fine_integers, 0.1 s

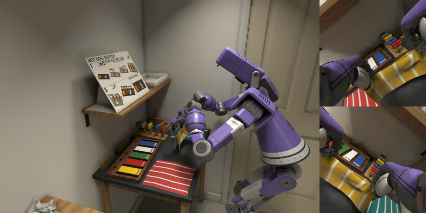R 511 30 182, 0 0 -100, 98 20 0, 0, tips 18 48 120, 18 62 125, 4 56 126, -12 53 122. L 478 191 179, -1 0 -100, -98 -20 1, 0, tips 17 -55 117, 20 -66 126, 4 -65 124, -13 -61 122. Base. Camera -46 1255 792, 49 -80 -34, -86 -52 -2
51090,2959,18165,-19827,-24346,-28,0,1765,4849,11972,1815,6238,12483,405,5630,12618,-1247,5291,12155,47762,19095,17874,24234,-19872,-131,0,1714,-5492,11710,2022,-6576,12565,425,-6474,12425,-1268,-6074,12155,0,0,0

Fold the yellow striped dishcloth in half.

51118,2975,18150,-19830,-24345,-28,0,2009,7342,10467,1976,4128,11604,494,4166,11823,-1248,5285,12157,47769,19114,17868,24233,-19871,-134,0,1978,-7274,10583,1984,-4210,11620,410,-5662,12130,-1264,-6106,12139,-160,547,-61
